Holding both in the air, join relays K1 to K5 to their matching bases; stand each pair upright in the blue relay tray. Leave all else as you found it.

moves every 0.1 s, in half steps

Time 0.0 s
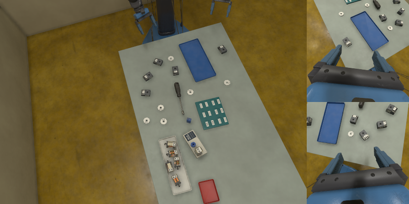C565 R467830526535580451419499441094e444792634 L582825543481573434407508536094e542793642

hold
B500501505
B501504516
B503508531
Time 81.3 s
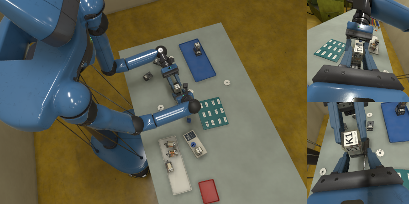C565 R510841413468566568591502540054e452799349 L509826415538528412409497460034e410807443

R488500514533504515500 L489490520470502487500
R488502512535504515500 L487492522468502487500
R490504512534506513500 L489492522468502487500
R492504510534506513500 L489492522466504487500
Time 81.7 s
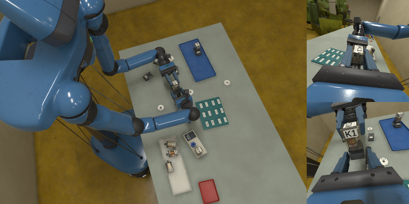C565 R507841417465542584593503538054e452799347 L506824420538502408408497462034e412807442

R492504508534504513500 L489494522468504487500
R494504506528504511500 L491496520472502489500
R494502502522504507500 L492498514478500491500
R496500500512502504500
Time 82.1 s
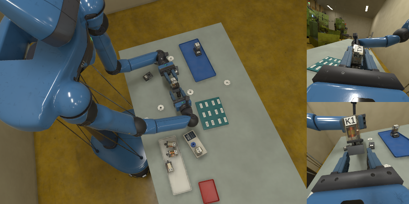C565 R506842418465520592594502535054e455798347 L504824424536479409407497464034e416807444

hold
L498498500
R500500500500500500500 L498498500498500500500
R500500500 L500500500
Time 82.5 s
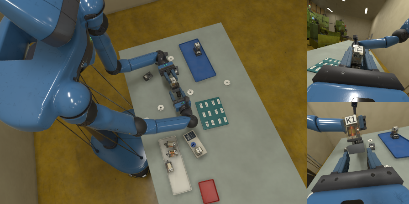C565 R506842418465518592594502535054e456797347 L504824425536478409407497464034e416807444

hold
hold
hold
R498500500500500500460
R500500500500500500460
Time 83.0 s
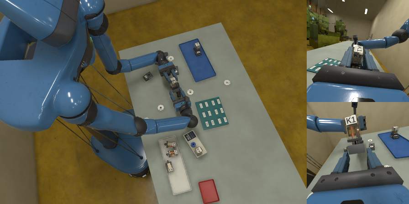C565 R506842418465518592594502535054e456797347 L504824425536477410407497464034e416807444

R500500500500500500460
hold
R500498500500500500460
hold
hold
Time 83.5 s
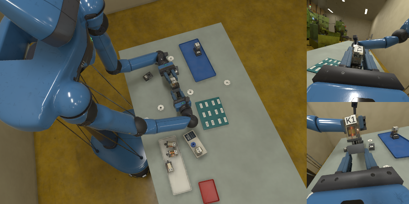C565 R506842418465518592594502535039e456797347 L504824425536477410407497464034e416807444

R500494502502500500500 L498504496502500500500
R500488506 L498510494502502502500
R500482508504500500500 L498516490504502504500
R502476512 L498518488
R504470514506498500500 L496522486506500504500
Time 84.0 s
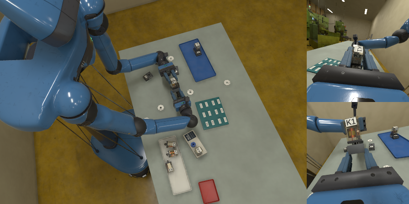C565 R506842418465518592594503535039e455798347 L504824424536477409407497464034e417807444

R505468516508498500500 L495528484508502506500
R505468516 L495528484
R504472514 L496524486
R504480512 L498518490508502506500
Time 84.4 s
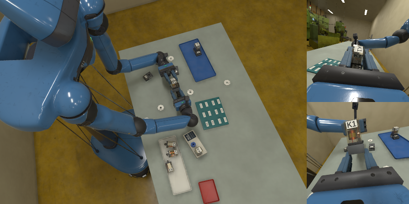C565 R506841418465520591593502536039e455798347 L504825424536476410407497464034e417807444

R502488506506502502500 L498510494506502504500
R500496502502502502500 L500502498502502500500
R498504498 L500496502500500500500
R498504496500500502500 L500494502
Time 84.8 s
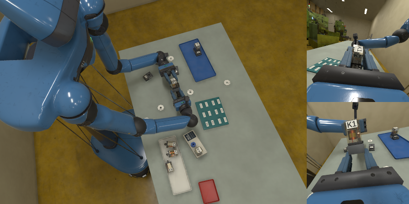C565 R505841418465518592594502535039e455798347 L504825424536478409407497464034e417807444

R498504496
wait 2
R500502498 L500496502
R500500500500500500515 L500498500500500500500
hold
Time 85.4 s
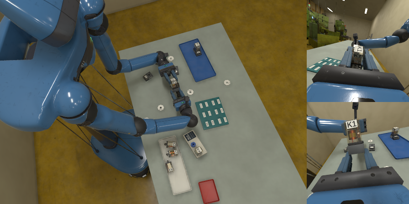C565 R505841418465518592594502535039e455798347 L504825424536478409407496464034e417807444

hold
hold
hold
hold
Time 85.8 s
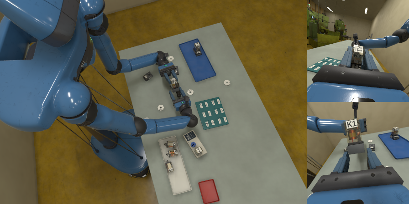C565 R505841418465518592594502535054e455798347 L504825424536478409407496464034e417807444

R500500498 L500498500
R502502492 L498490504
R505506482500500498500 L498480512
R511510468500500490500 L509474528504496502500
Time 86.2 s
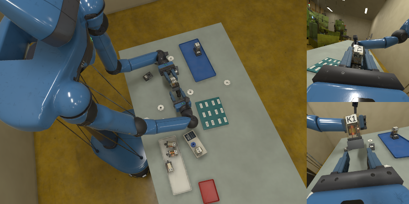C565 R506842416465518592594502535054e456797346 L504823425536478409407496464034e416807444

R511512458499502480500 L528474545508490504500
R507510458499502472500 L554500554512484508500
R503506464501500464500 L574532557516480509500
R503504466499500462500 L584548557518480511500
